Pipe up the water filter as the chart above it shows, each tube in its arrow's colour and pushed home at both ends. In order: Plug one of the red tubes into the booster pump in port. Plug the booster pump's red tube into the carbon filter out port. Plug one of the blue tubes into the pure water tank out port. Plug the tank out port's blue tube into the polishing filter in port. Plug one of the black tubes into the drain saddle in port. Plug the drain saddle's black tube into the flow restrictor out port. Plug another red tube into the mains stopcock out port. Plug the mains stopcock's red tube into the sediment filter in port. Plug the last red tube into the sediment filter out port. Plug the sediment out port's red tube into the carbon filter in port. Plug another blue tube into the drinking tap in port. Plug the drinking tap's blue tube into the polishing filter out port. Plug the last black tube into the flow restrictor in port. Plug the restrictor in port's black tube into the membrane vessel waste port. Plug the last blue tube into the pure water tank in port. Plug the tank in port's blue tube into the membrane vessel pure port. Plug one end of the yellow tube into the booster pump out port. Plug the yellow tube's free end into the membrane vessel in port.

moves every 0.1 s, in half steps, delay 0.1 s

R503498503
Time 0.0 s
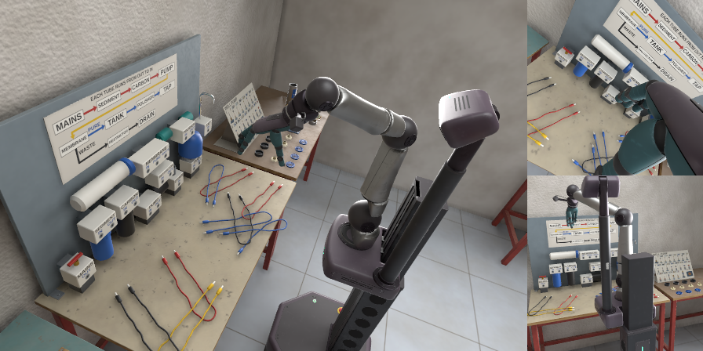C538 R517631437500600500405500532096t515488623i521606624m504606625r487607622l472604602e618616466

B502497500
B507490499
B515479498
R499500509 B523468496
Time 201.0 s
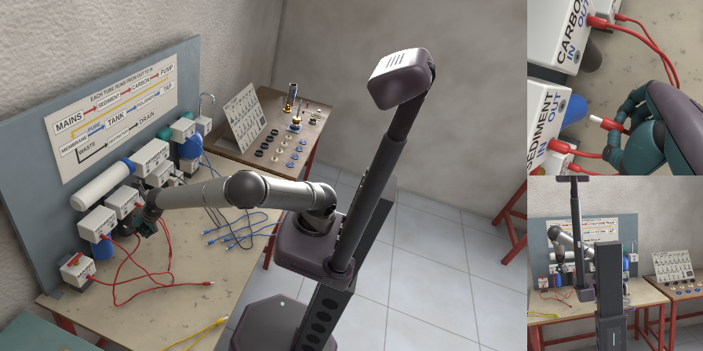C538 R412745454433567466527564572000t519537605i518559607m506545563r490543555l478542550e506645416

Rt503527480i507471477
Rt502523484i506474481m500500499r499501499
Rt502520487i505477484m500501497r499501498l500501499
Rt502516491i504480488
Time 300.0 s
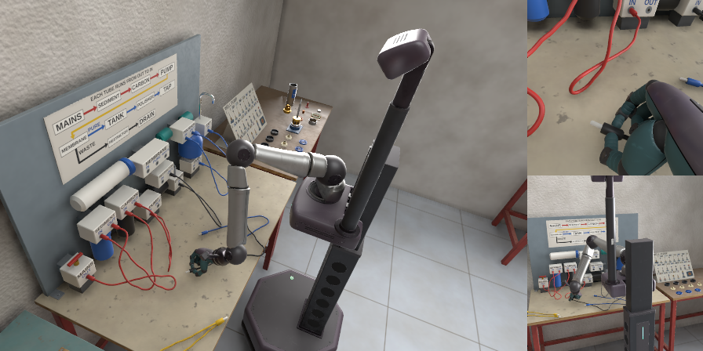C538 R472784450460588475447500585002t520533607i518555610m507546562r490544555l478542550e505666487

hold
hold
R503502501
R503514501502500499500
R503528503503502497500
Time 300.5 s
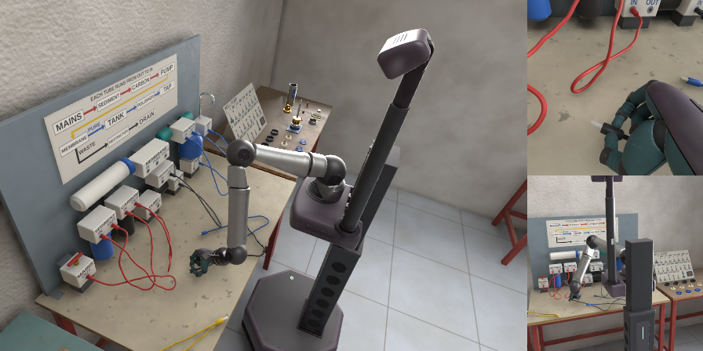C538 R472784449460588475446500584002t520533607i518555610m507546562r490544555l478542550e505666487

R502536504
R503536503
R503526503
R503514501
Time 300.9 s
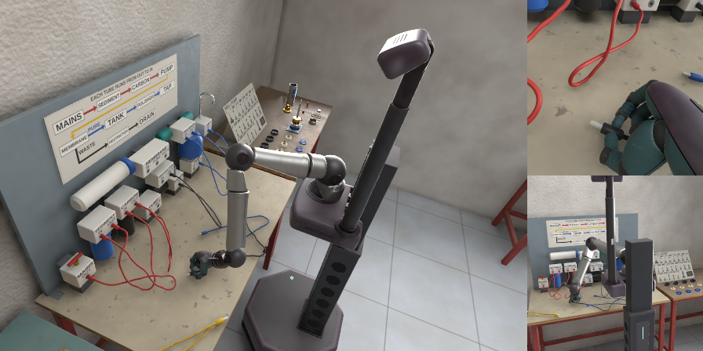C538 R472790450462589476447500585002t520533607i518555610m507546562r490544555l478542550e504671485

hold
hold
hold
Rt500515491i504483489m500499501
R501498502500498500500t500506497i501493497m500500501
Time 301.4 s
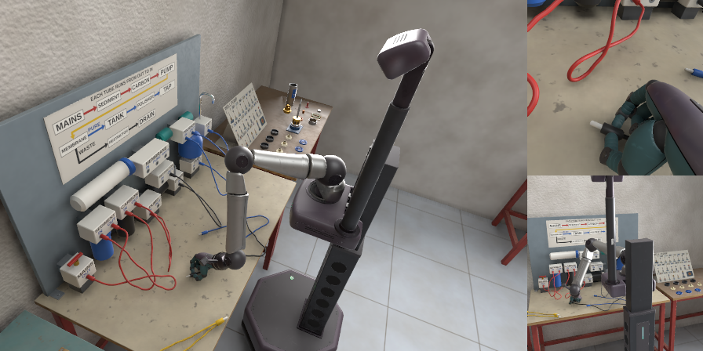C538 R472791450462589476447500585002t520533607i518555610m507546562r490544555l478542550e504672485

Rt500499500i500501500m500501500
Rt500497500i500503500m500501499
R503502501t500495500i499504499
R504504498t499490499i499512498m500498504r500499502l500500503
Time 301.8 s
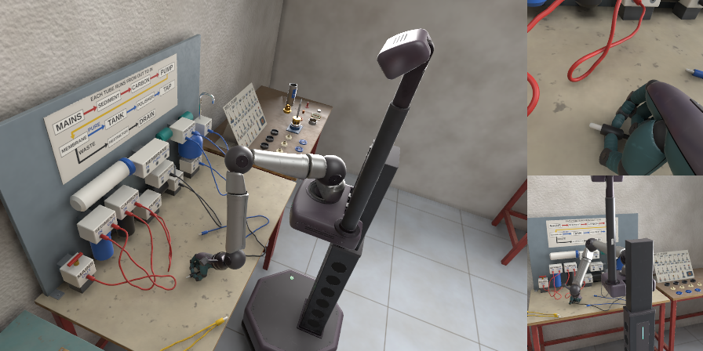C538 R472791450462589476446500584006t520531608i518557610m507546562r490544555l478542550e504672485

R504508498t498494499i499510498m500497507r500497504l500499503
R504510498t498500499i499506498m500500507r500499505l501498506
Rt499504499i500500499m500499507r500497505l501497504
Rm500500506r500499506l501498505
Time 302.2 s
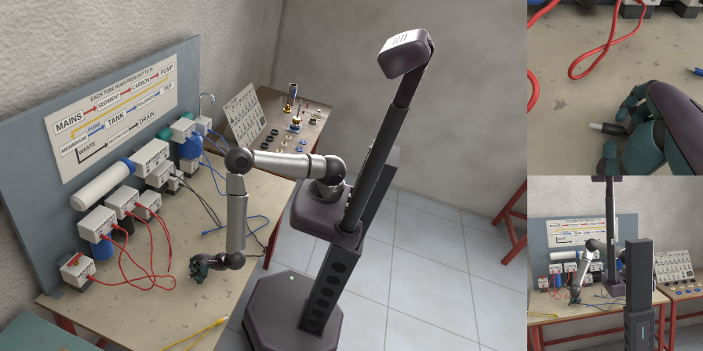C538 R472792449462589476446500584015t518525607i517567608m507544568r490542560l478540555e504673485

Rt499505498i501495498
Rt500510497i502489496m500500499r500501500l500501500
R503502501t500513495i502486494m500500497r500500497l501501497
Rt499497502i499504502m500500501r500500502l500500501
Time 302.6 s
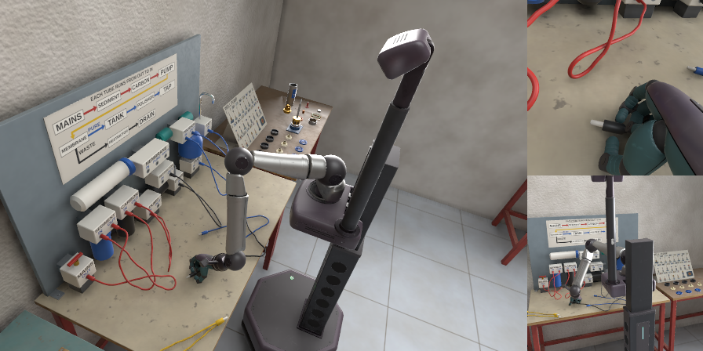C538 R472793449462589476446500584004t518533604i519560605m507544572r490541563l478539558e504673485

Ri498508504r500499504l500500502
Rt499492503i498509504r500500503l500499502
Rt499500502i499502502r500500502l500500501
Rt500503501i500501501
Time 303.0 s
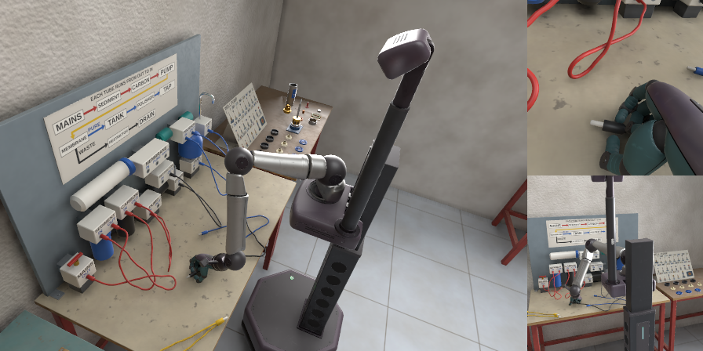C538 R472792449462589476446500584010t518529606i518565608m507544574r490540566l478539559e504673485

hold
Rt500504500
hold
R501504502500498500500
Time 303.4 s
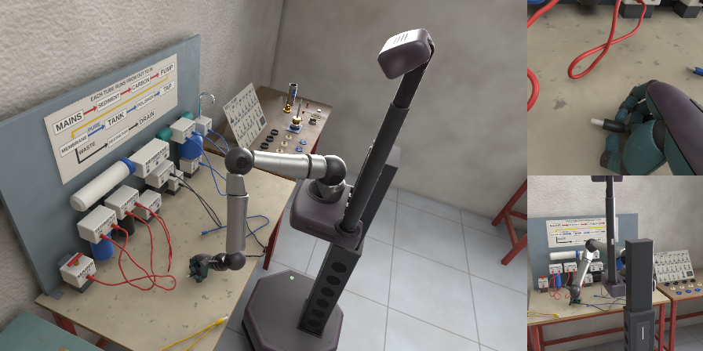C538 R472792449462589476446500584006t518533606i518565608m507544574r490540566l478539559e504673485

Rt499502500
hold
R503502501500498500500
Rt499499499i500498499
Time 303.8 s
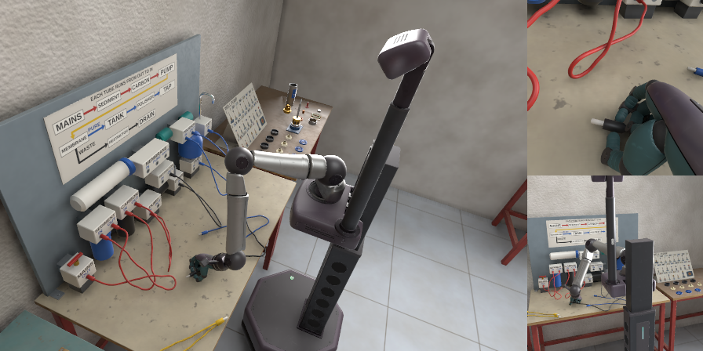C538 R472792449462589476446500584004t518535606i518565608m507544574r490540566l478539559e504673485

Rt501513492i503485492m500500498r500501498l501500499
Rt503524483i505475483m500500497r500500497l501500497
Rt504529478i506473479m500500497r500500497
Rt504525482i505477485m500500497r500500497
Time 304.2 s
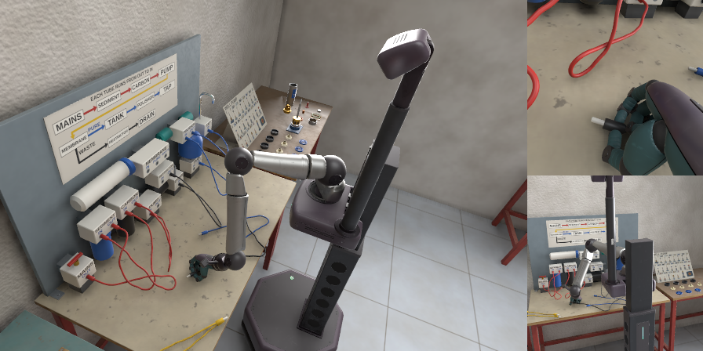C538 R472793449463589476445500584000t518538604i519560605m507544571r490540564l479539557e504673485

Rt503522486i504480489m500500497r500500497l501501498
Rt502518489i503483491m500500497l501501498
Rt502514491i503485493m500500497r500500497l500501498
R501494502t502515490i503484491m500500497l500500498
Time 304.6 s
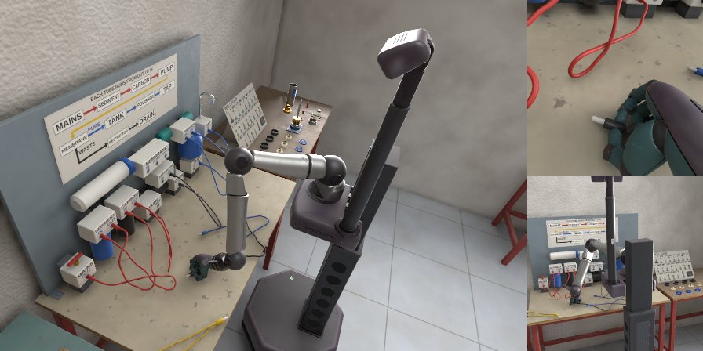C538 R473793450463589476445500584000t518538605i518560606m507544567r490540561l479540555e504673485

R503486501t501512492i502487493m500500497r500501497l500500498
R504468489500498500500m500500497l500501498
R505448476500494500500r500501498l500501498
R508420455499488503500m500501498r499501498
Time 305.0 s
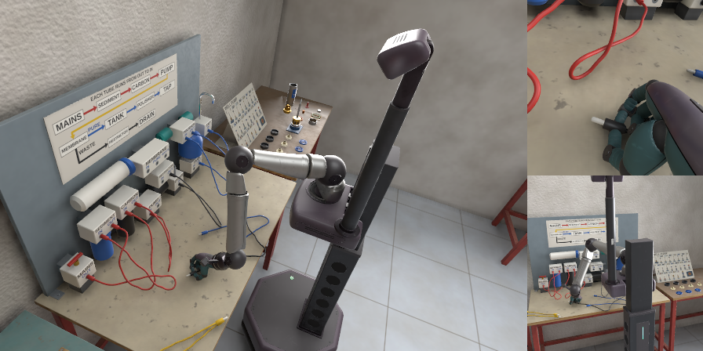C538 R473789448463589475445500583000t518538605i518560606m507544564r490541558l479541552e504670485

R511400438499484503500l500501499
R515386425499482503500e521418493
R518380419500484500500r500502499
R523378419500486500500
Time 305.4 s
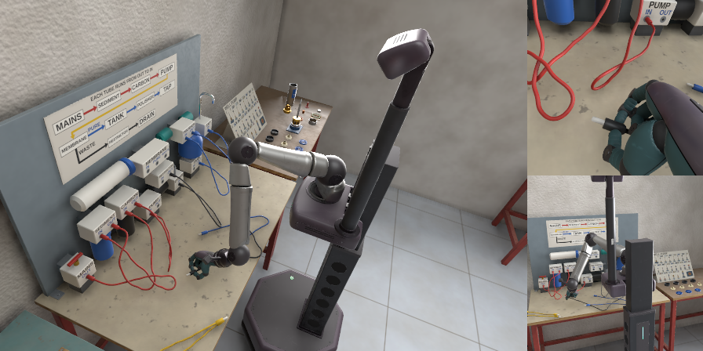C538 R474774438464589472438500578000t518538605i518560606m507545563r490542556l478542551e507658484

R523374424
R523368435500496500500
R520362447500502500500
R517356466500508500500t502515491i503485492
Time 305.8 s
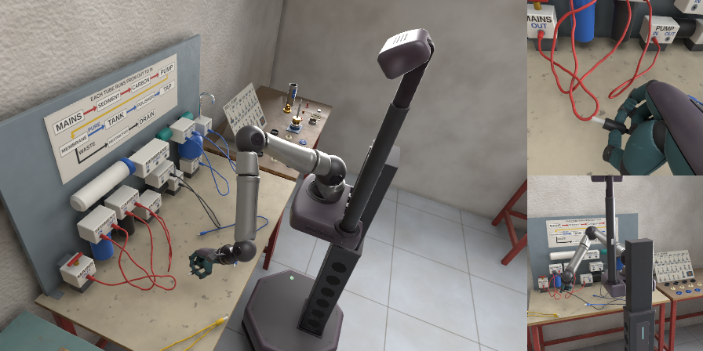C538 R477755427465589471435500576000t518538605i518560606m507545563r490543556l478542551e512645482

R516354482500514500500t503518489i504482490
R513352499500522500500t503521486i504480487
R511352515500528500500t503524483i505477484e547424531
R509354529500536500500t504526480i506475482
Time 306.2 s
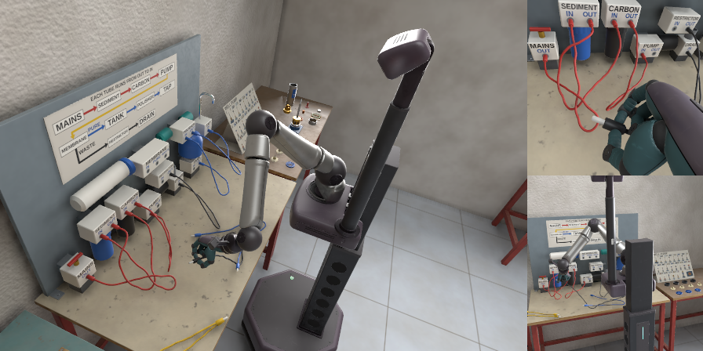C538 R479732426462589474443500582000t518538605i519560606m507545563r490543556l478542551e520632485

R507360541500540500500t504528477i506473479
R506380541500538500500t505528477
R505404535500532500500t505528478
R504438524t505527478
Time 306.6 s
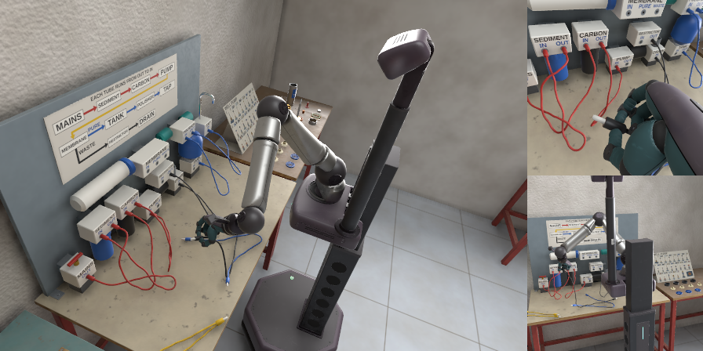C538 R479713432458589482460500591000t518539604i518560606m507545563r490543556l478542551e527623490

hold
hold
R502494504500502500500
hold
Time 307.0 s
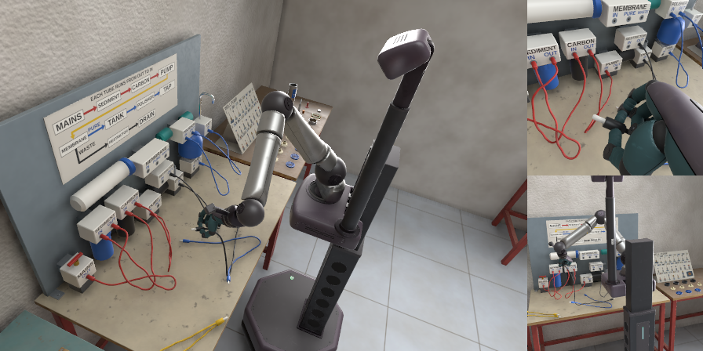C538 R479709433457589484464500593000t518539604i519560606m507545563r490543556l478542551e528621491

hold
R502472510497502499500
R502444519493502499500
R500406529488504497500
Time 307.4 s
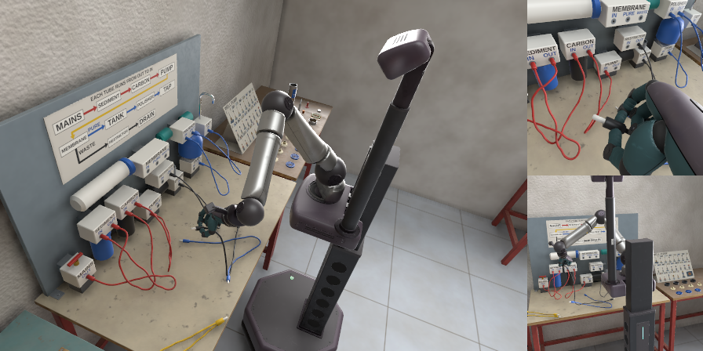C538 R479707434458589483465501594000t518539604i519560606m507545563r490543556l478542551e530619493

R499380538485504496500
R498362540482506495500
R497354541480506496500
R498352540480506496500
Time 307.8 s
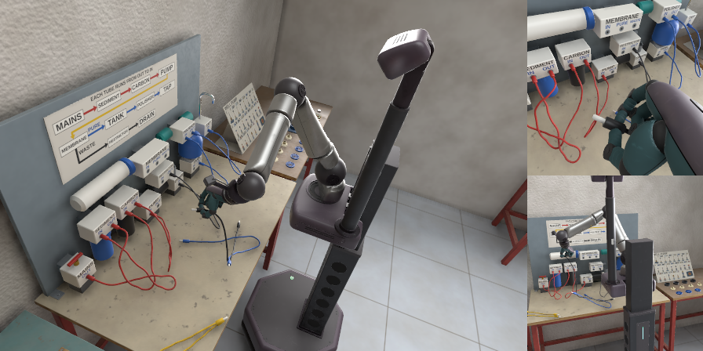C538 R478688439459588477467510594000t518539604i519560606m507545563r490543556l478542551e541610503

R498350538479506496500e581456553
R499350536479506496500e575464545
R498350534479508496500
R500348533480508496500
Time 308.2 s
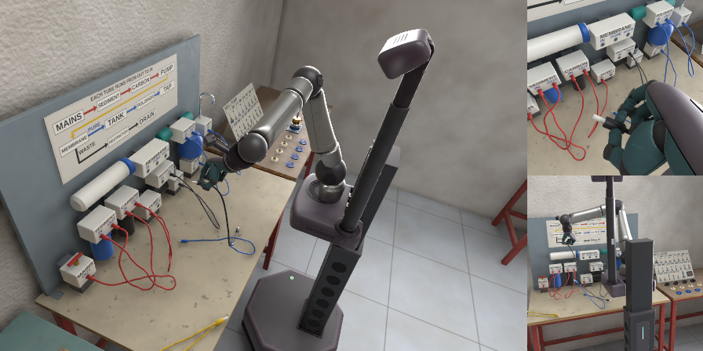C538 R478665445460586468471521593000t518539604i519560606m507545563r490543556l478542551e553604511

R501348530479508498500
R500348529479506498500
R501352526479506498500
R502370523481506497500
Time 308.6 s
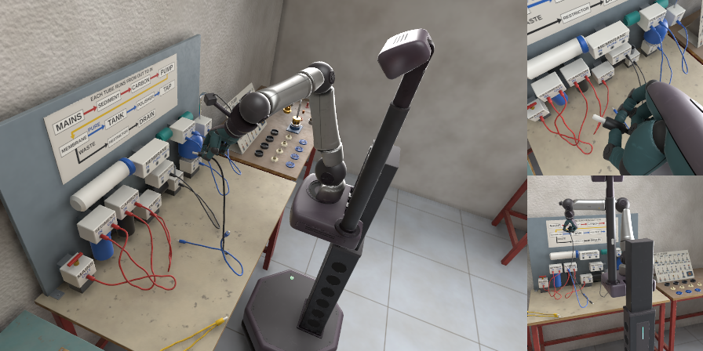C538 R477643448460583461475531592000t518539604i519560606m507545563r490543556l478542551e561601513

R502396519486504498500
R502432514
R501464508496502500500
hold
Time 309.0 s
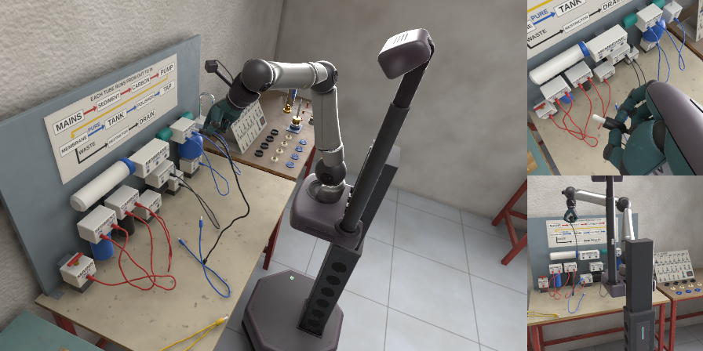C538 R477630451460581457477537590000t518539604i519560606m507545563r490543556l478542551e562601513

hold
hold
hold
hold
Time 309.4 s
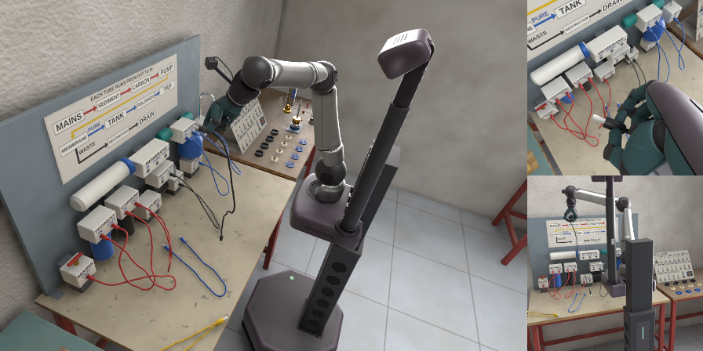C538 R477629451459580457477537590000t518539604i519560606m507545563r490543556l478542551e562601513

hold
hold
hold
hold
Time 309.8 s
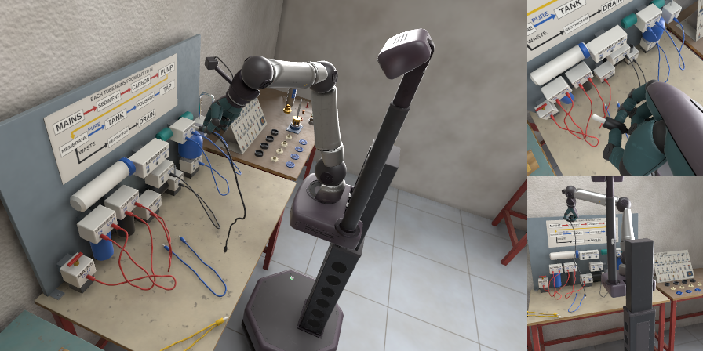C538 R477629451459580457477537590000t518539604i519560606m507545563r490543556l478542551e562601513

hold
R508498527499506498500
R513496553497514499500
R519494586496522500500e575480510
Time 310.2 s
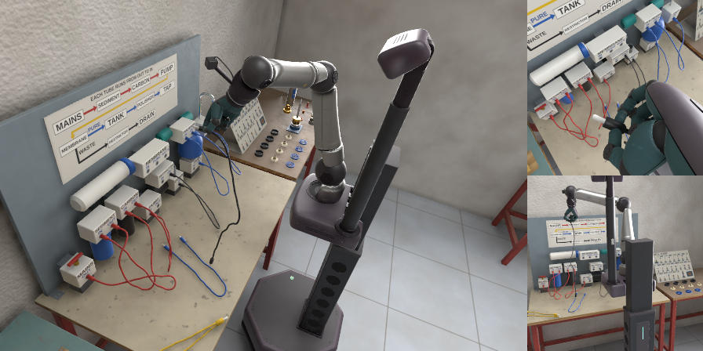C538 R477629453459581457480538590000t518539604i519560606m507545563r490543556l478542551e564600514

R524494607496528500500e596478503
R526496620493532499500e589484512
R526498625493532499500t504525482i506474481e561498543
R526498626493532499500t503521485i505477484m500501498r500501498l500501499e538508569
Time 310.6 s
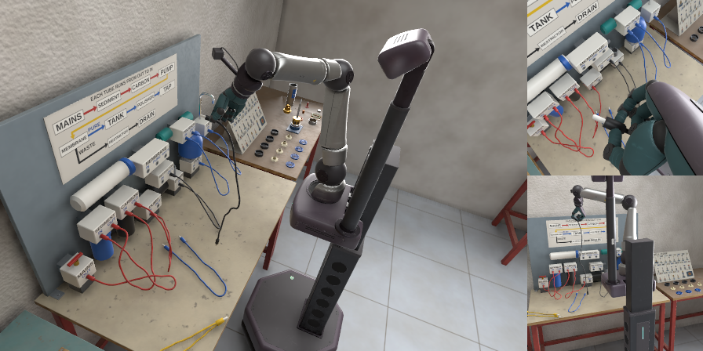C538 R480628469453579461493541591000t518539604i519560606m507545563r490543556l478542551e577598516

R528500639491534500500t502518489i504480488m500501497l500501498e531518587
R532502653491538500500t502514492i503484491e536524594
R536504663489540500500t502512494i503487493m499500500e544530597
R539508669487540501500e548534597
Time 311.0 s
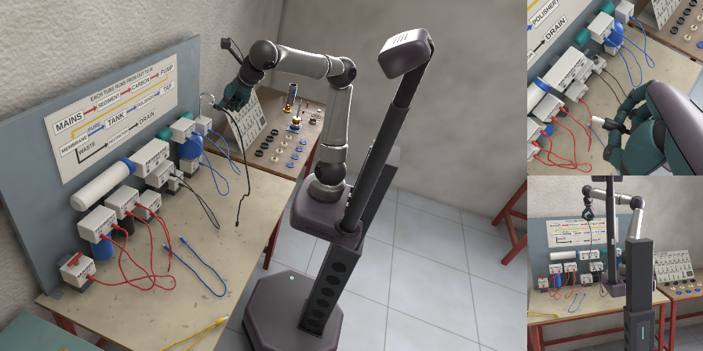C538 R483629491446577467510545589000t518538605i521560607m507546560r490544554l478543549e581601530

R540516671486540502500t502513493i500486492m500500502r500500501l500499501e555538593
R539524669486538504500e559540587
R539538664488536503500e562544579
R538554658493534503500t505513493m500499501l501500501e563544572
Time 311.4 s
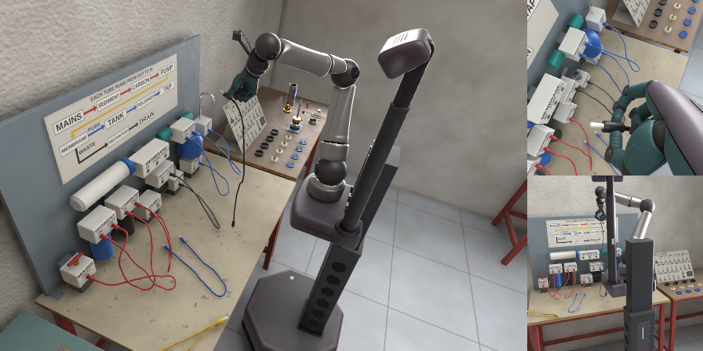C538 R488632517439574473526552581000t517538605i521560607m506546562r490544555l478542550e590607544

R535578645498528501500e559544563
R528602626504522498500e552540553
R520626598509514496500t504517490i501484489e540534541
R512646569515506493500t504515491i501485490e524524529
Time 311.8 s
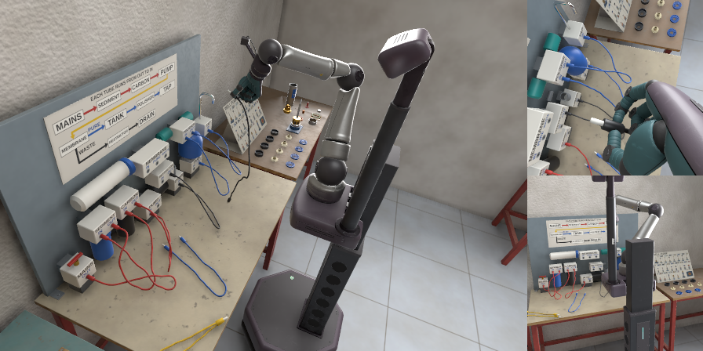C538 R493646538436574481537552577000t518537605i520560607m506545563r490544555l478542551e598613553

R502660539518500492500t504518488i502482488e502512514
R492666512522496490500t504521486i504480487
R482666489523494487500t503524483i505478484
R471664469523494487500t503526481i506476482
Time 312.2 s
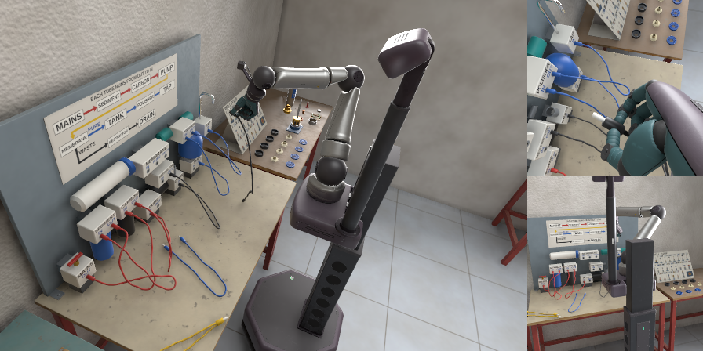C538 R492670543439579488538542582000t520538605i518559606m506545563r490544555l478542551e597614555

R460658455524494489500t504528478i507474479
R449654444524494489500t503528478
R439648438523496492500t503528479i507472478e325512478
R432644436522496490500e308540483
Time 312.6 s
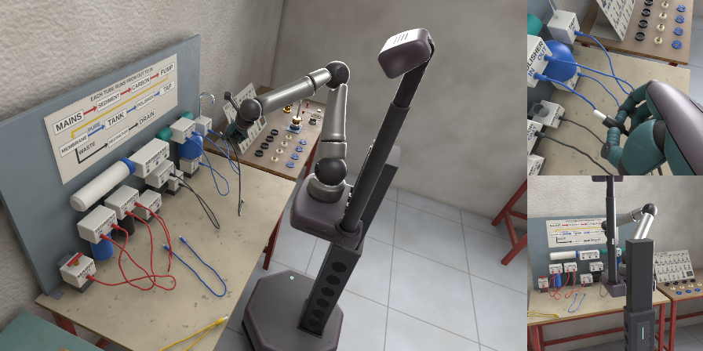C538 R485695536444583496538529588000t521539604i518560606m506545563r490544555l478542551e576612551

R425642442523498492500e301566487
R420644448522496490500e303586481
R416644459523496492500i508471477e313602475
R409644469523496492500e327614466
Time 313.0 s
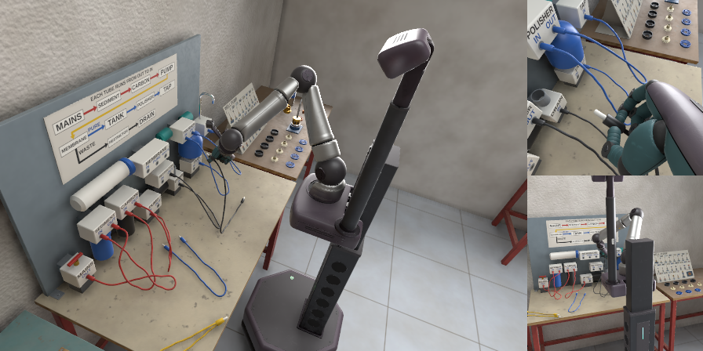C538 R472716528448585505538518591000t521540604i518561606m506545563r490544555l478542551e547623549

R401640481523496492500
R394634493521496493500
R383624504517496494500
R376614512515498495500
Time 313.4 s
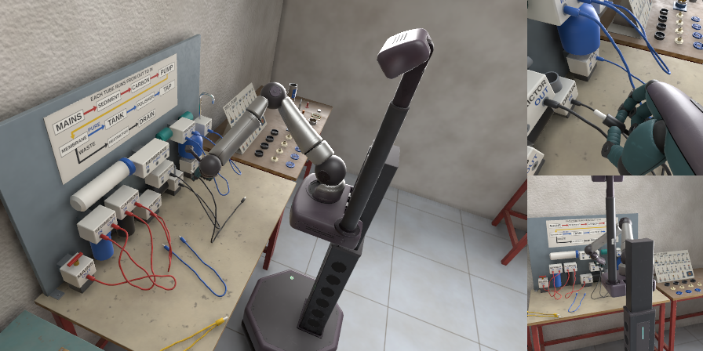C538 R457737527452586513537506593000t521540604i518561606m506545563r490544555l478542551e525641543

R383596518511498495500t502526480i507470476
R399574519509498496500
R430548516
hold
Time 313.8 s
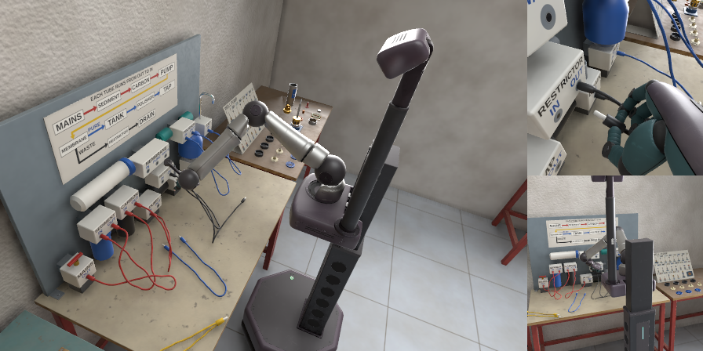C538 R440751529454587518536500593000t520540604i518561607m506545563r490544555l478542551e514656536

R484508507
Rt502523484i507472479m500501499
Rt501519488i506475483m500501498r499501498l500501499
Rt500515491i505478486l500501498
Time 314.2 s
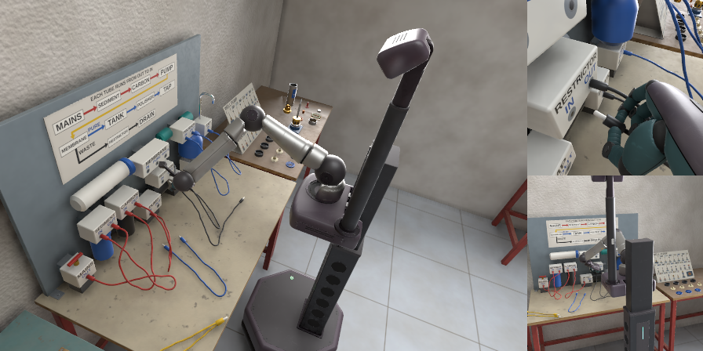C538 R438752530454587518535499594000t520540604i518561607m506546562r490544555l478542550e513658535

Rt500512494i504482489
Rt499511494i503484490r500499500l500499500
hold
Rt500513493i503485491m500500501r500500501l500499502
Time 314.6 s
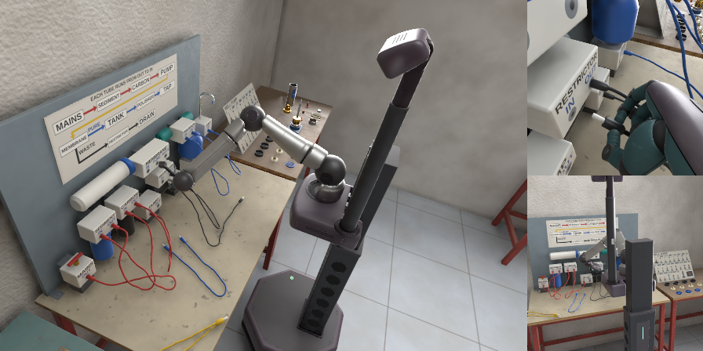C538 R438752530454587518535500593000t518537606i520560606m506546561r490543554l477542549e513658535

hold
hold
hold
Rt502514492m500499501l501500500
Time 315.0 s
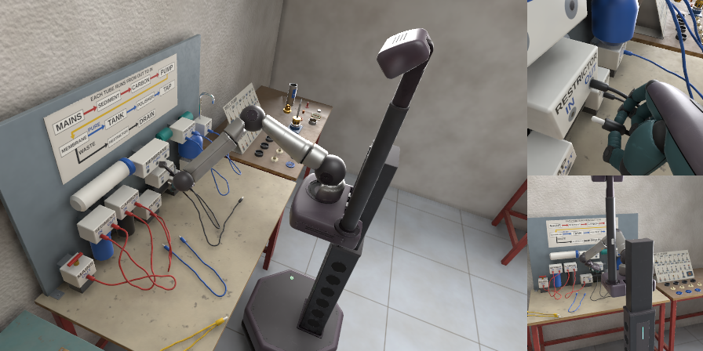C538 R438752530454587518536500593001t517537606i518559606m506546562r490544555l477542551e513658535

R496502502502502504500
R482510504502508510500
R475516507503512512500
R478514505502510510500
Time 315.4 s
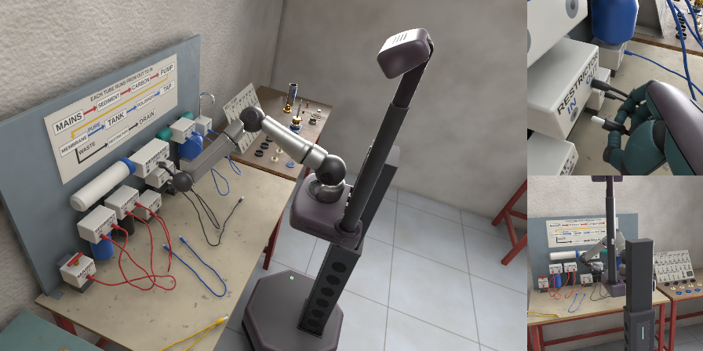C538 R436753530451585520538500592000t518537606i518559606m506545562r490544555l478542550e512660534

hold
R496500502
hold
hold
hold
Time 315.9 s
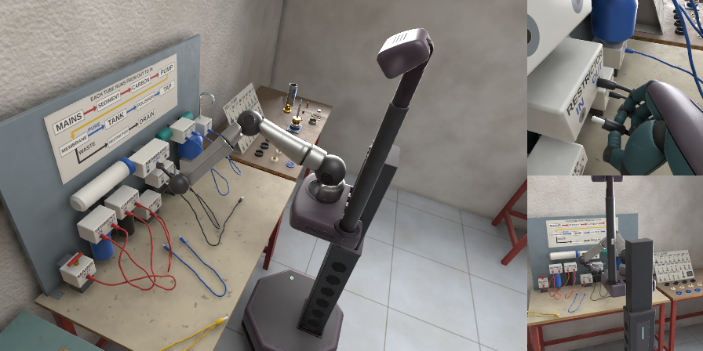C538 R434754531450584522540500591000t518537606i518559606m506545562r490544555l478542550e511662533

R495500504
R490502507500498500500
R486502508
R484500509
R486498508
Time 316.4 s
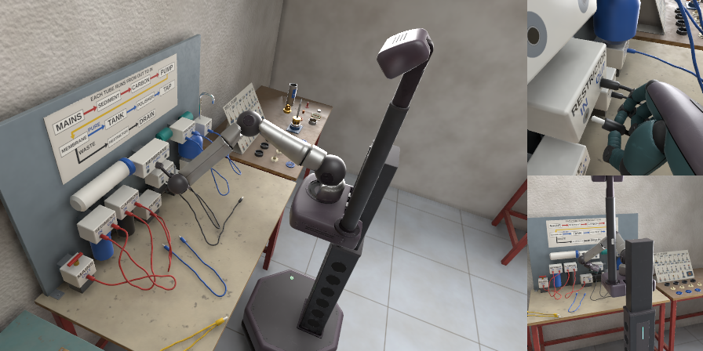C538 R432755531450584522540500592000t518537606i518559606m506545562r490544555l478542550e510663532

R488498508
R492498506
Rt503515491i503486492
hold
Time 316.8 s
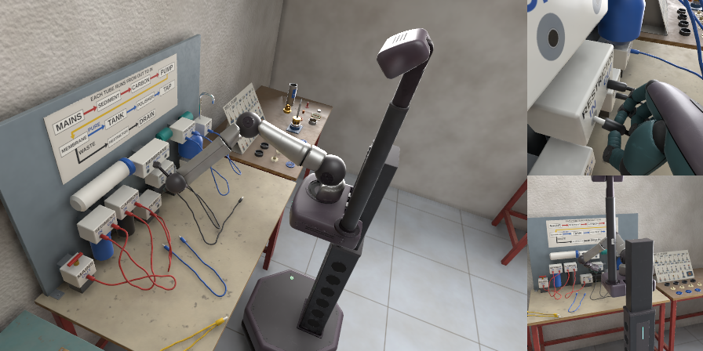C538 R430755532450584522540500592000t518537606i518559606m506545562r490544555l478542550e510664532

Rt503517490i503484491
Rt503520488i504482489
Rt504523485i505479486
Rt504525482i505477483
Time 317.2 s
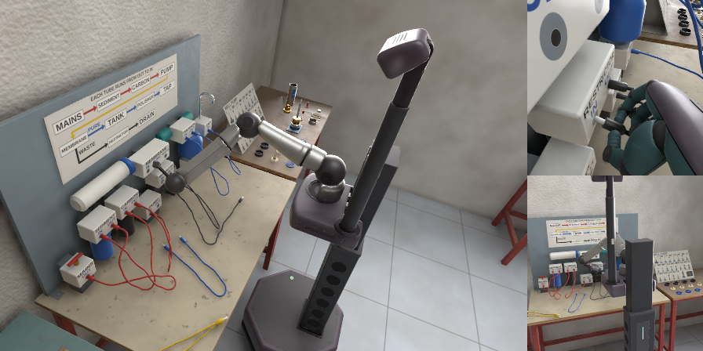C538 R430755532450584522540500592000t518538606i519560606m506545562r490544555l478542550e510664532

R501496502t505529477i507473479
R503486501t505530476i507473478
R504474500500498500500i507472478
R503472501
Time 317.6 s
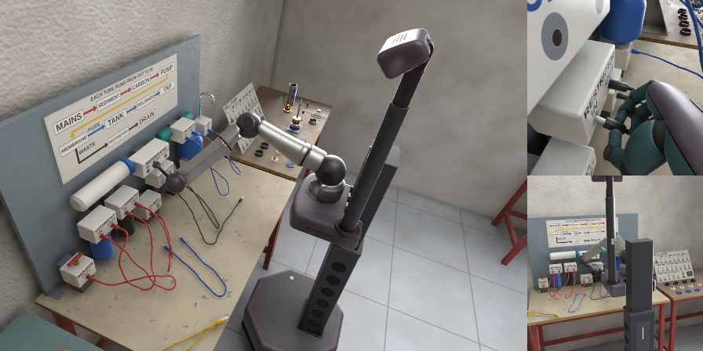C538 R430754532450584522540500592000t518539605i518560606m506545562r490544555l478542550e510663532

R501478502
R493484503
R488488503t507527476i508470476
R483488506
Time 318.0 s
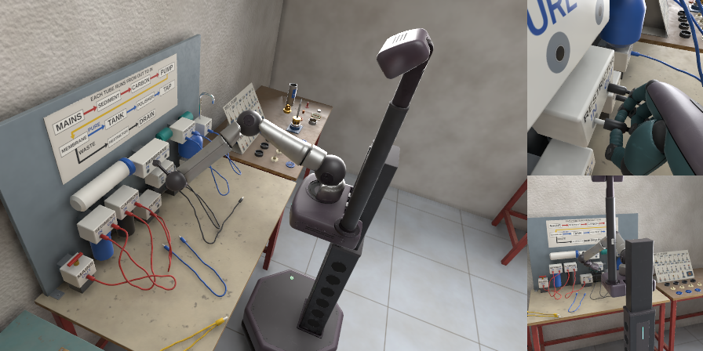C538 R430752532450584521539500592000t516540605i518562607m506545562r490544555l478542550e510662532

R479490507
R477492508t507528475
R479494507
R481492506
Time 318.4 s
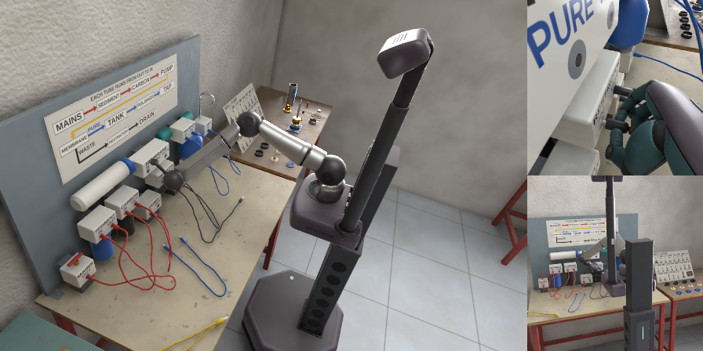C538 R428752533450584521539500592000t516541605i518562607m506545562r490544555l478542550e510663531

R480492509
R482494508
hold
hold
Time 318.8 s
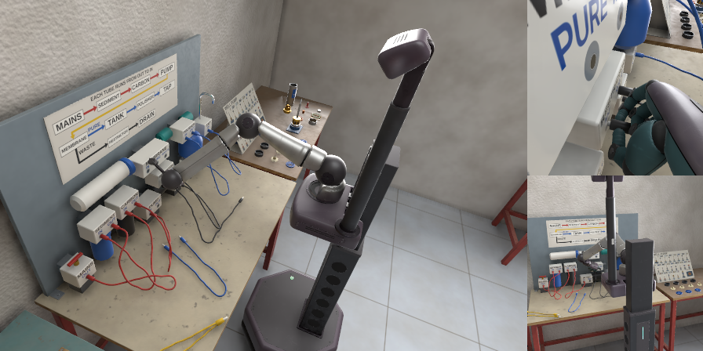C538 R426752533450584521539500592000t514541604i518563607m506545562r490544555l478542550e509664530

hold
hold
R495496502t509526477r500499500
R499498503500500500500t507520484i506474483m500500502r500498502l500499501
R501498502t504503497i502489495m500500504r500499504l501499503
